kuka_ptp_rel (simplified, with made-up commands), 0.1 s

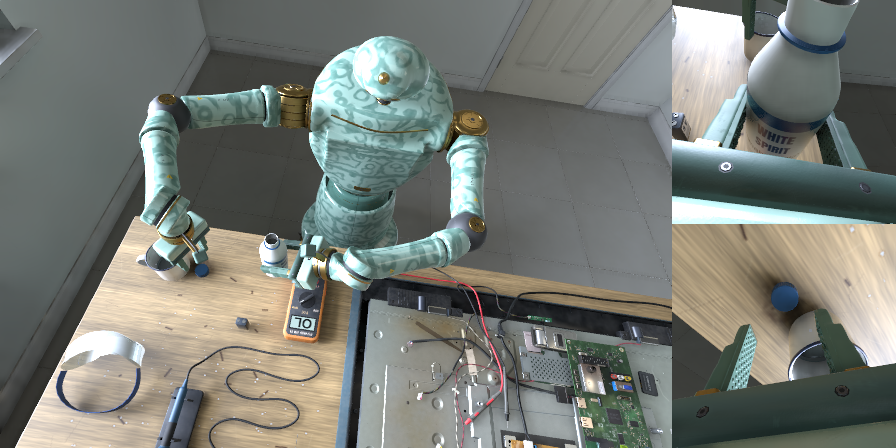R joints 133 62 -107 90 -118 115 -77, 576 -404 92, 0 -2 -100, 91 -42 1, 54. L joints 106 4 -80 69 145 -53 141, 573 -204 158, -15 -91 -38, -99 17 -1, 57. Torso joints 129. Camera 894 -74 878, -51 0 -86, -13 99 8

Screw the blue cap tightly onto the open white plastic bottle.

R: PTP_REL {A1 -0.74, A2 0.07, A3 -0.07, A4 -0.10, A5 0.18, A6 -0.75, A7 -0.75}
L: PTP_REL {A1 -0.01, A2 -0.06, A3 0.00, A4 -0.09, A5 0.01, A6 -0.03, A7 -0.01}
L: GRIP(47.9)
